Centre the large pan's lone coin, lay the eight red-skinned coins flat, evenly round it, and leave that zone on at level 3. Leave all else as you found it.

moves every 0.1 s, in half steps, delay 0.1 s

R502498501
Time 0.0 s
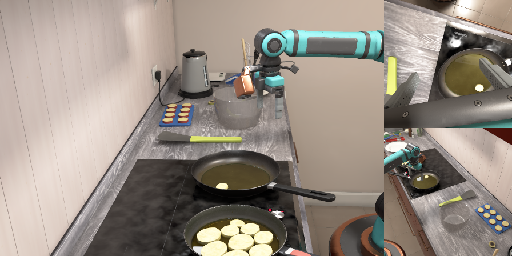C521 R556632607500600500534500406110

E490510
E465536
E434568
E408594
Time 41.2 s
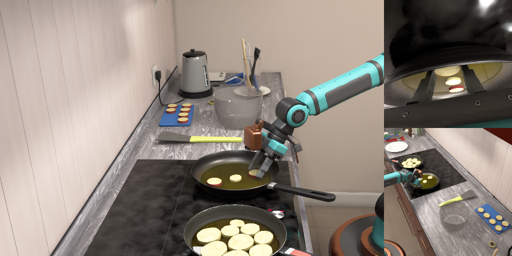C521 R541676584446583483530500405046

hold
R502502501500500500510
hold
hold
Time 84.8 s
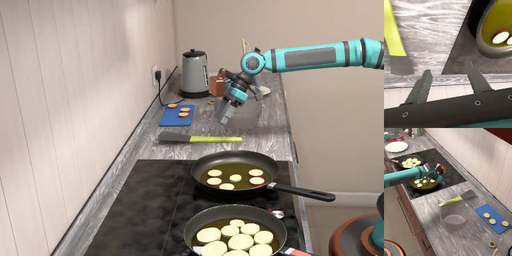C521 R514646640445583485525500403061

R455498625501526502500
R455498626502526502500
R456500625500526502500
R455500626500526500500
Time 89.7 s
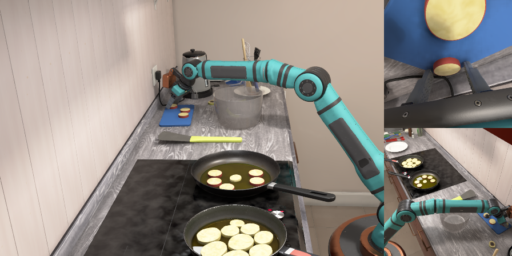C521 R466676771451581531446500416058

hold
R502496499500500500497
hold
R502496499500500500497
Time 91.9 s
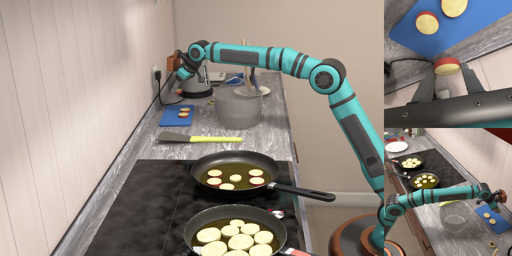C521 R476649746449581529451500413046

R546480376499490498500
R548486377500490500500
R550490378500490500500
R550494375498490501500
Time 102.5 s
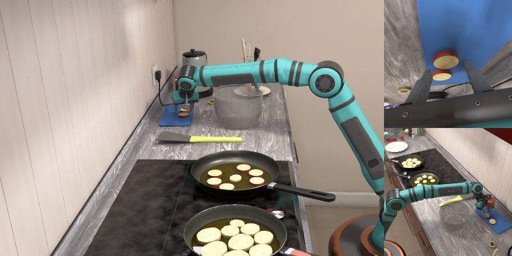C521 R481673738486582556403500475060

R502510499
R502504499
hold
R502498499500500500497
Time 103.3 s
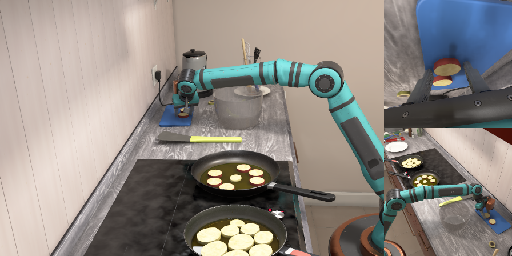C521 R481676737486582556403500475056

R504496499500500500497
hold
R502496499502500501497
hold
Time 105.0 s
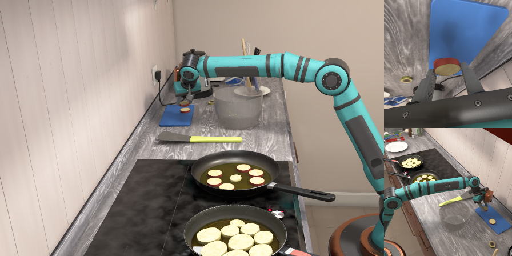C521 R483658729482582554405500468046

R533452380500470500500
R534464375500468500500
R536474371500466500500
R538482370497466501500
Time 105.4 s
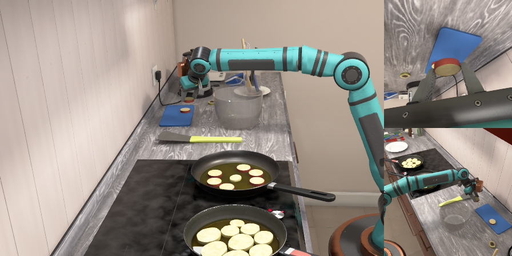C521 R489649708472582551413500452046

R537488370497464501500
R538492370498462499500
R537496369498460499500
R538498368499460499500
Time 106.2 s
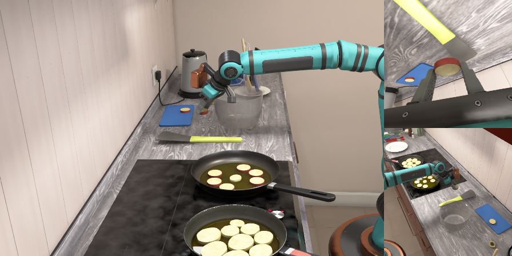C521 R501646661452582532444501417046

R538498365499458498500
R539496365497458499500
R538496366497458499500
R537498367497458499500
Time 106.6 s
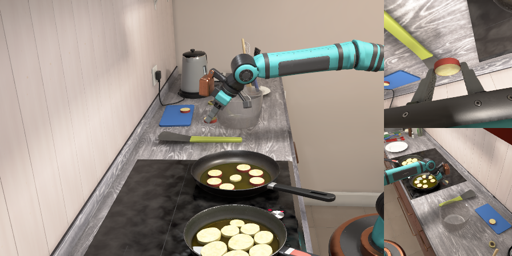C521 R509646633446582517471501404046

R537498366498460501500
R539500366498460500500
R539500366498462500500
R539506365498462498500
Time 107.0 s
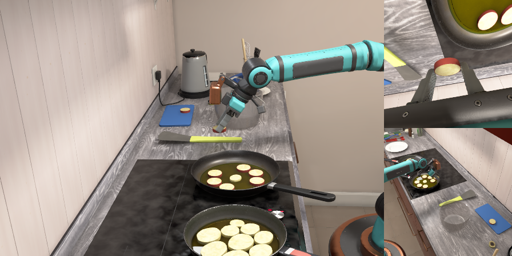C521 R514646612444582504493501400046

R537512368500464498500
R538518368500466498500
R538526371498468500500
R536536374498470500500
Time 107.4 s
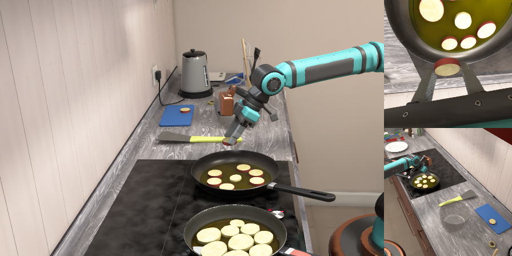C521 R522649585445583491518501402046

R532554386498472500500
R528568398498476500500
R520576427498484499500
R514572452498490499500
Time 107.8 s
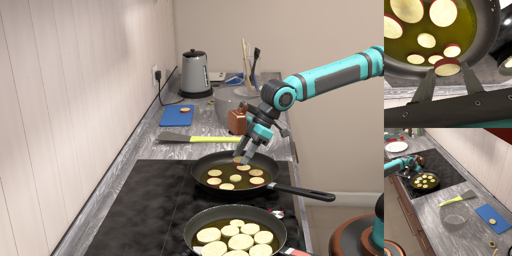C521 R527658567447583483532501405046

R508556479
R505538491
R503518499
hold
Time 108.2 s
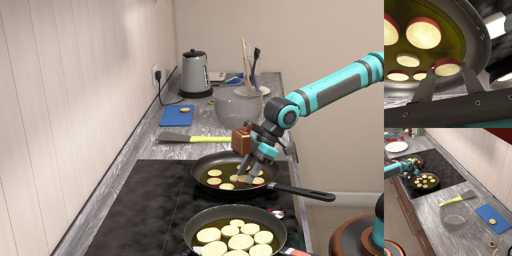C521 R529669561448583480537500407046

hold
hold
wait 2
R499498502
hold
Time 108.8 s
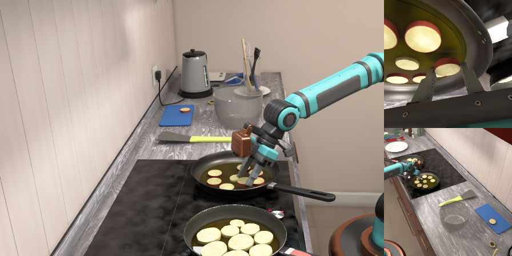C521 R529670561448583480537500407046

R501498503
hold
hold
R502508501
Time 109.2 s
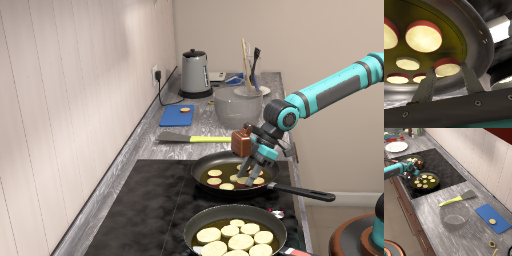C521 R529670561448583480537500407046

R502518501
R502526501
R503524503
R503520503
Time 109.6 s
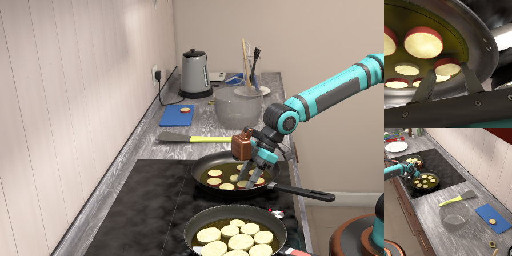C521 R529674561448583480537500407046

R504512501
R502506501
hold
hold
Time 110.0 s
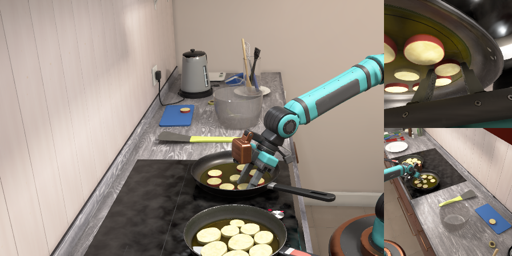C521 R529676561448583480537500407046

R502502501500500500510
hold
hold
hold
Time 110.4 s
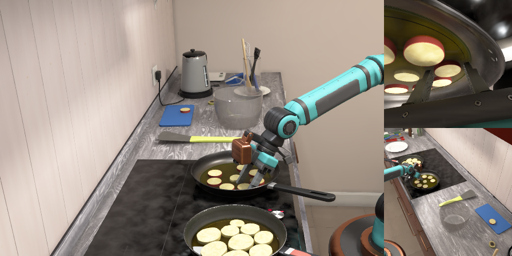C521 R529677561448583480537500407056

hold
hold
R502484501
R500468504
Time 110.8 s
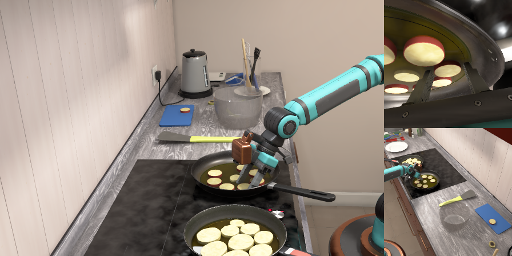C521 R529676561448583480537500407056

R499440513
R497418525
R491402546
R484400567
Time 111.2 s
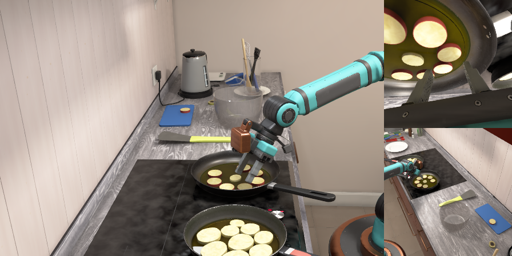C521 R528666564448583479537500407056

R479412591500502500500
R477426603
R473440612
R472452618502502501504
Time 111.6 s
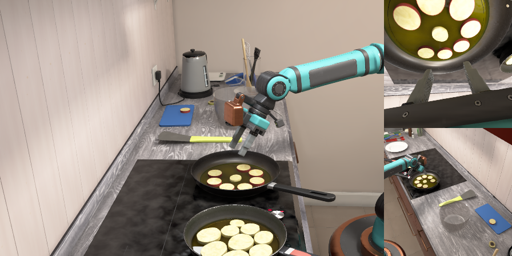C521 R524650580448583480536500407056

R472462622
R472470622502504501500
R472476624
R471482624
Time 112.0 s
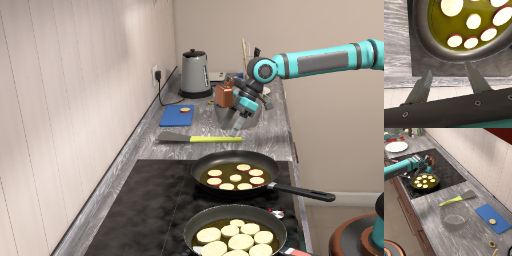C521 R519644602448583481535500406060

R471486626499502502500
R471488626
R471488626499504502500
R471486626
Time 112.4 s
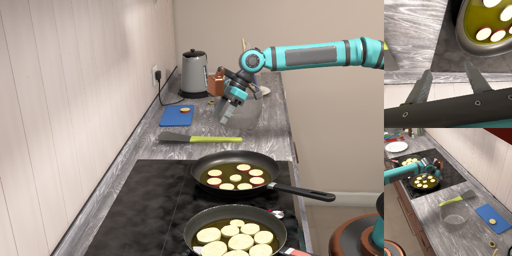C521 R513642625447583480534499406060

R473488624502504501500
R471488624
R470488623
R471486623502502501500
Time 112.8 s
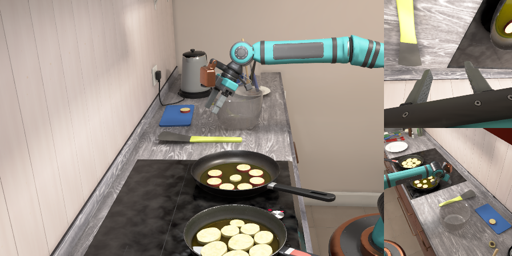C521 R508640648447582481532500405060

R472488624501504503500
R473488624
R472488623
R470486625500502500500
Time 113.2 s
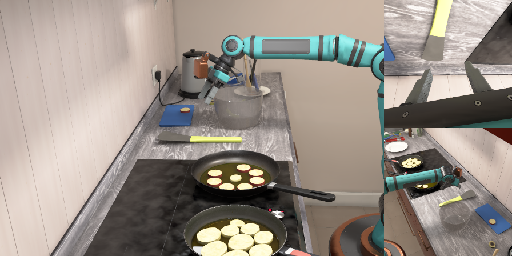C521 R501638673446582482531500405060

R472488625500504500500
R473488624
R472488623
R472488623501502503500
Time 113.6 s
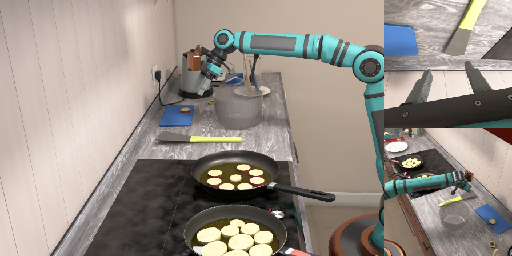C521 R496636696446582483530499404060

R470492625
R473498623501504502500
R471508623
R472518621
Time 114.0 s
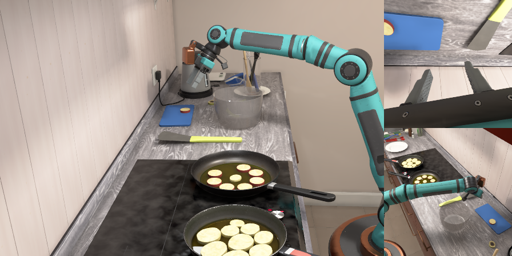C521 R490636719445582484528500404060

R472530619500502500500
R475542614
R477560604
R481576590501502502500
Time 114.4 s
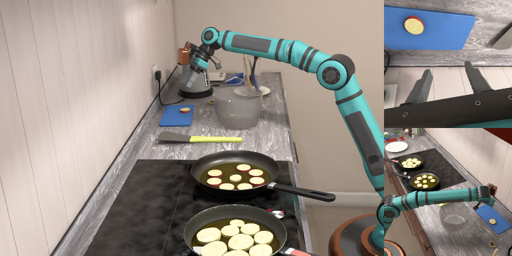C521 R485642738445582484527500404060

R484594572
R489600553
R493594531500502500500
R500580516
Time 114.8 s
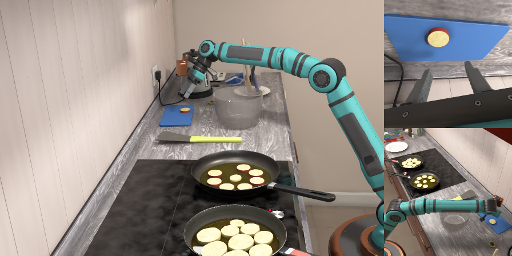C521 R482660751444581484527500404060

R502556507
R503536503
R502516501
hold
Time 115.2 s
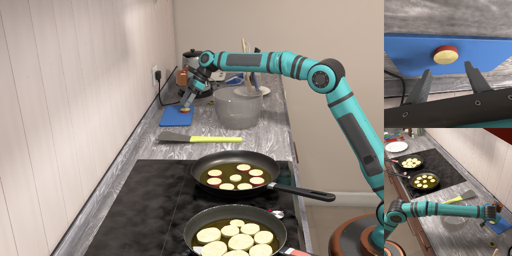C521 R482670753444581485526500403060

hold
hold
hold
hold
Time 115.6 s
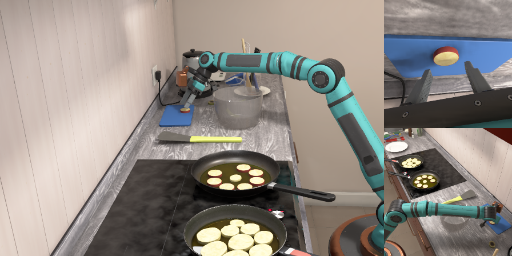C521 R482671753444581485526500403060

R503496497
hold
hold
R505496497
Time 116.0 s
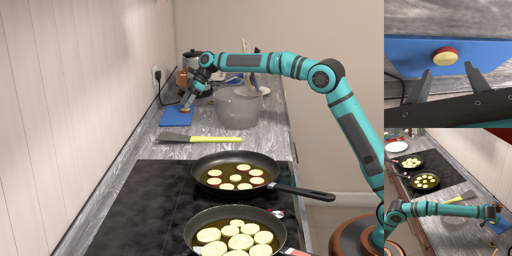C521 R482670752444581485526500403060

hold
hold
R502502499
R502512501
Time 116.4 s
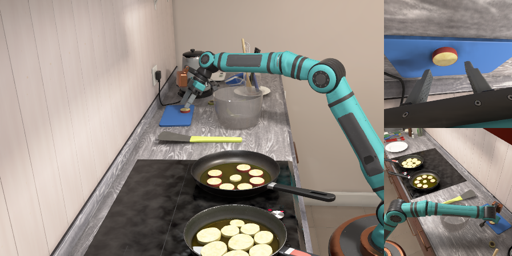C521 R482670752444581485526500403060

R502520501
R502522501
R502518499
R502512499
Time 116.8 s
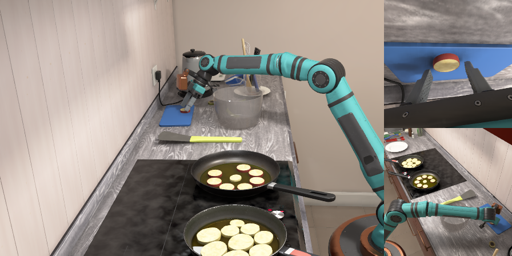C521 R482674752444581485526500403060

hold
hold
hold
R502496499500500500497
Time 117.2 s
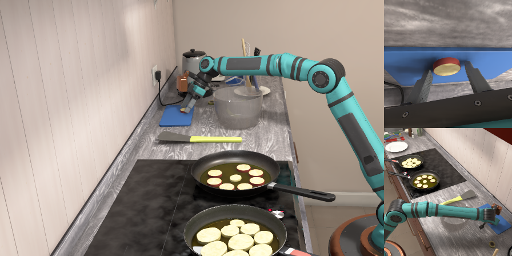C521 R482676752444581485526500403060

R502496499500500500496
hold
R502496499500500500497
hold
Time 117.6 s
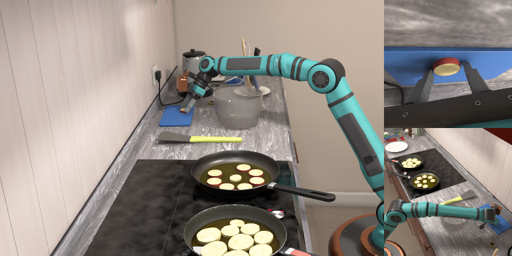C521 R482676752444581485526500403053

R502496499500500500497
hold
R502496499500500500497
hold
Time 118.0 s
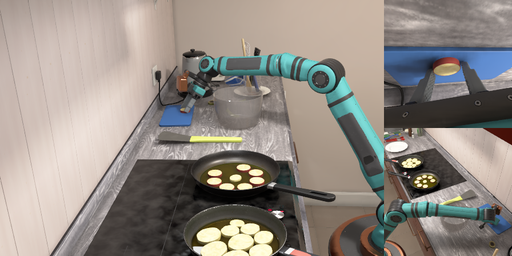C521 R482676752444582485526500403048

R502498499500500500497
hold
hold
hold
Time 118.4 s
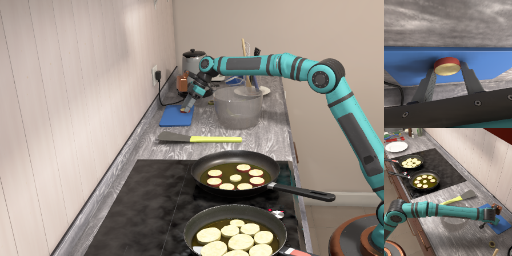C521 R482676752444582485526500403046

hold
R502484499
R502468499
R503436495
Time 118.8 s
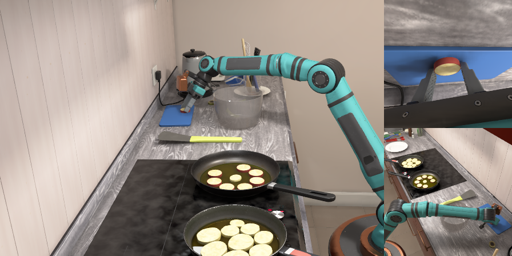C521 R482675752444582485526500403046

R506412487
R509390473
R513382460
R517386443
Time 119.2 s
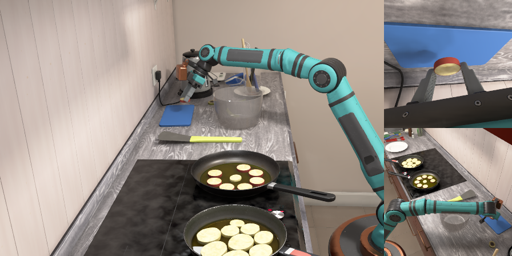C521 R482660749444582485526500403046

R520396425
R523414407
R527430393500502500500
R529450385
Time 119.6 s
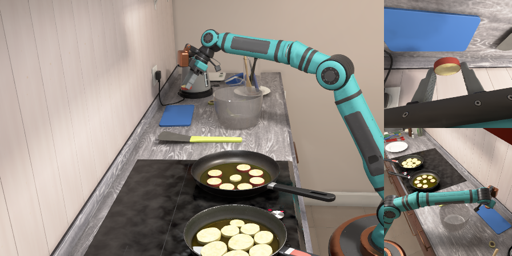C521 R486642736444582485526500403046

R530462378
R530476378
R532486376
R532496374
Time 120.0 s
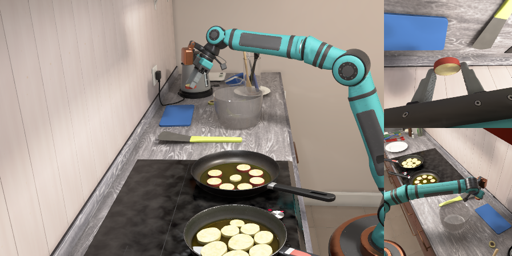C521 R491636714444582486525500403046

R532502374500500500500
R532506374
R532508374500500498500
R532508374
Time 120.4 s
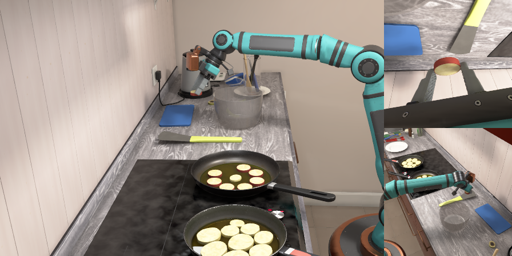C521 R496637691444582486525500403046

R531510376
R531510376
R532508374500500500500
R532508374
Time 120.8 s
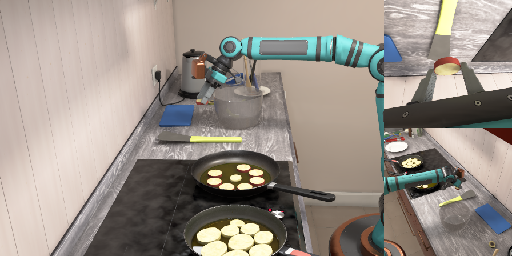C521 R501640668445582486525500403046

R532508374
R531510376498502500500
R531512376
R531514374
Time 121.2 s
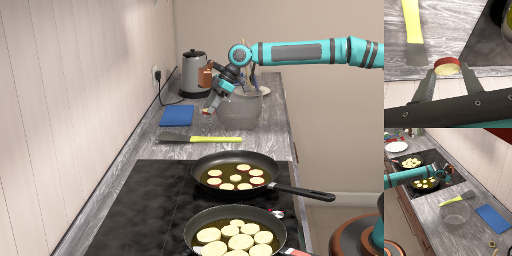C521 R506642645445582487524500403046

R532518376
R532524376
R531530380500500498500
R528538381
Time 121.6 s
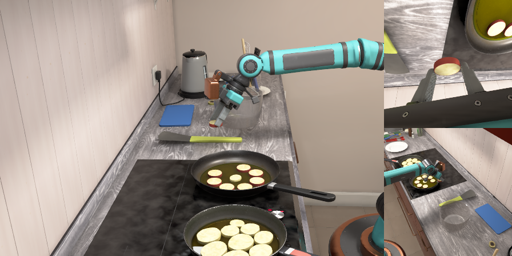C521 R512647620445583487523500403046

R527548387
R526564397
R522574413
R517576438
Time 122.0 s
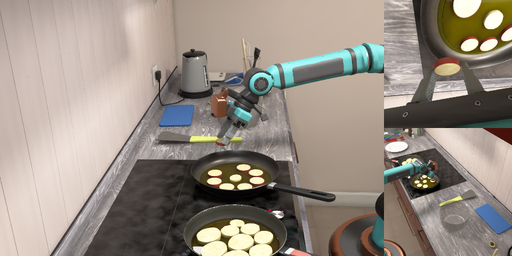C521 R516656603445583488523501403046

R511570462
R507554481
R506536493
R502516499
